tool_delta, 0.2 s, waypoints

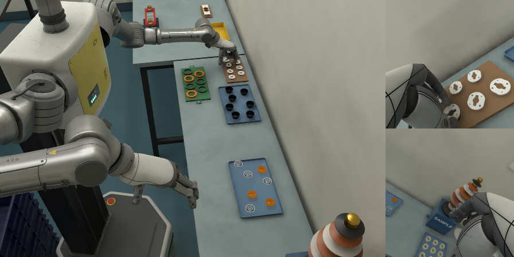R -83 679 467, 5 100 0, 100 -5 1, 104, tips 9 -10 133, 25 112 135, 7 113 135, -11 113 131. L 146 1096 1529, 6 100 -7, -99 5 -13, 10, tips 17 -32 122, 18 -70 124, 7 -47 76, -11 -44 68. Base. Camera 1920, -2 71 70, 100 3 0

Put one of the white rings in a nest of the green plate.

R500500500 L503500480500500500490t500495498i501505498m500500497r500500498 B500500500
